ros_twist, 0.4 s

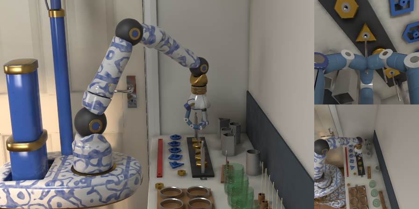R 449 224 117, -1 2 -100, -46 89 2, 0, tips 0 -7 131, 6 3 132, -7 4 132. Base. Camera 326 -1633 720, -2 97 -26, 100 1 -3

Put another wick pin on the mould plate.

twist: {linear: {x: -0.001, y: 0.000, z: -0.054}, angular: {x: 0.00, y: 0.00, z: 0.00}}
gripper: {position: 0.000}
thumb: {thumb_x: 0.000, thumb_y: 0.000, thumb_z: 0.000}
index: {index_x: -0.001, index_y: 0.003, index_z: 0.000}
middle: {middle_x: 0.000, middle_y: 0.000, middle_z: 0.000}
cmd_vel: {linear: {x: 0.000, y: 0.000}, angular: {z: 0.000}}
